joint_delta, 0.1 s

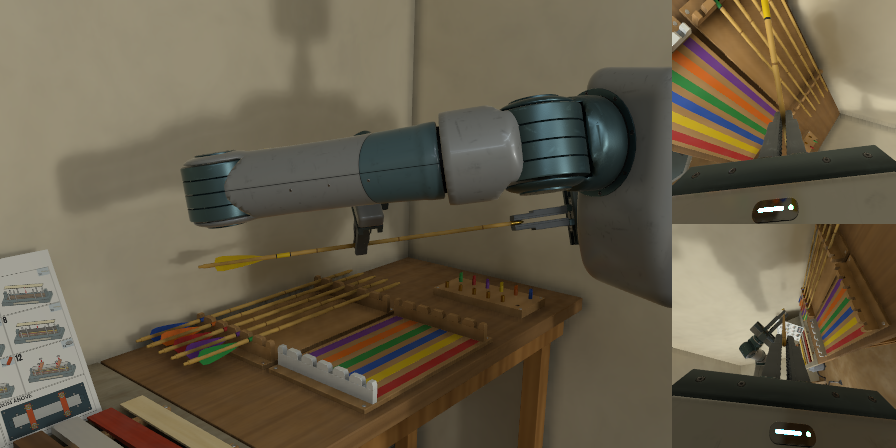R joints 13 19 1 116 94 -76 58, 542 -97 250, 24 96 -11, -29 -3 -96, 9. L joints 72 57 -78 126 52 -68 -29, 626 228 210, 56 -21 -80, 79 -13 59, 7. Torso joints 824. Base. Camera -620 803 581, 90 -38 -23, -39 -92 0

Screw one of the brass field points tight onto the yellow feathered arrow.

R501511488500505515879491 L458526496542368554556493 B500500500
